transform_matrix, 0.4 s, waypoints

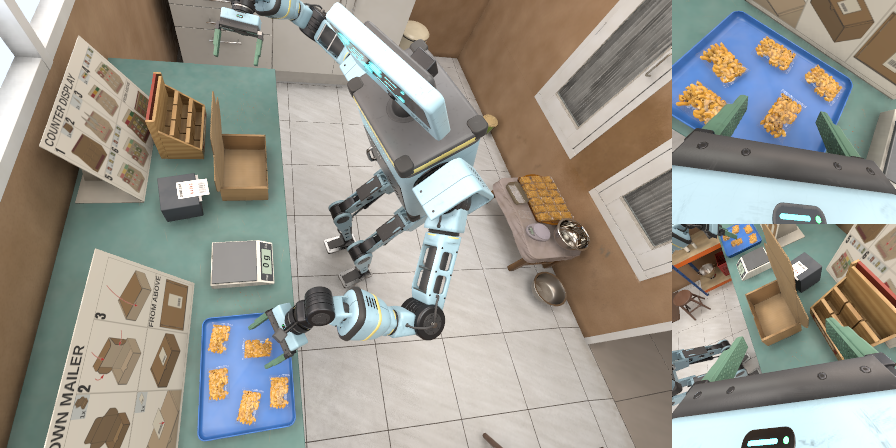R 467 -407 296, 39 66 -64, 86 -50 0, 110. L 647 392 66, 70 6 -71, 9 -100 0, 96. Base. Camera 674 515 987, -34 -37 -87, -90 40 18
right matrix: 0.323 0.864 0.386 0.467 0.557 -0.503 0.661 -0.407 0.765 0.002 -0.644 0.296; gripper: 0.110
left matrix: 0.704 0.089 0.704 0.647 0.066 -0.996 0.060 0.392 0.707 0.005 -0.708 0.066; gripper: 0.096
base: 0.000 0.000 0.000

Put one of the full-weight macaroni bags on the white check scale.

right matrix: 0.322 0.865 0.386 0.467 0.557 -0.503 0.661 -0.406 0.766 0.002 -0.643 0.296
left matrix: 0.705 0.098 0.702 0.654 0.072 -0.995 0.066 0.390 0.705 0.004 -0.709 0.023; gripper: 0.056
